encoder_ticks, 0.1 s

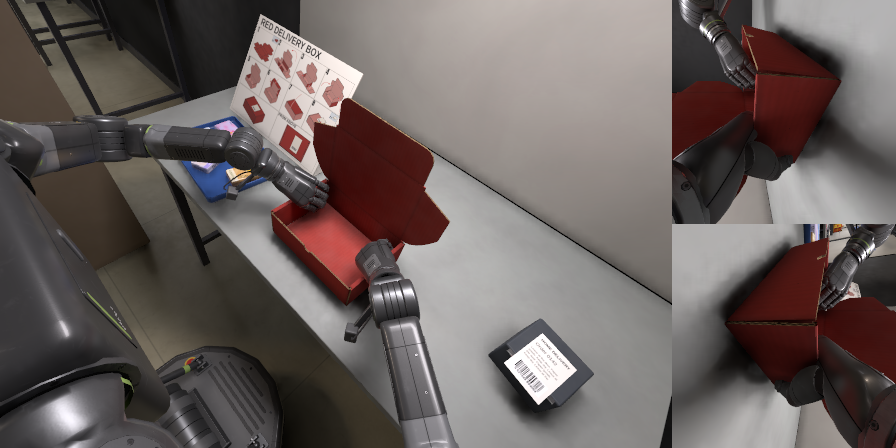R joints 48 51 -64 110 46 -37 -37, 517 -150 26, 68 -8 -72, 12 99 0, 4, tips 14 37 123, 20 55 123, 4 56 125, -12 57 121, -27 58 109. L joints 47 42 -58 104 57 -42 -55, 529 100 30, 68 -1 -73, 2 100 0, 4, tips 14 -39 123, 21 -58 123, 4 -57 124, -12 -58 121, -28 -60 109. Torso joints 298. Base. Camera 130 -290 635, 50 38 -78, 71 -70 11
2591,2631,1324,3299,2566,1632,1622,4,14,37,123,20,55,123,4,56,125,-12,57,121,-27,58,109,2577,2529,1392,3234,2691,1573,1428,4,14,-39,123,21,-58,123,4,-57,124,-12,-58,121,-28,-60,109,298,0,0,2048

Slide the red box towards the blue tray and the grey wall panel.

2607,2640,1309,3292,2612,1658,1580,0,21,69,107,20,46,119,4,46,120,-12,52,119,-27,57,109,2576,2535,1393,3237,2706,1583,1416,0,15,-69,108,20,-50,120,4,-47,119,-12,-55,120,-27,-60,109,298,0,0,2048
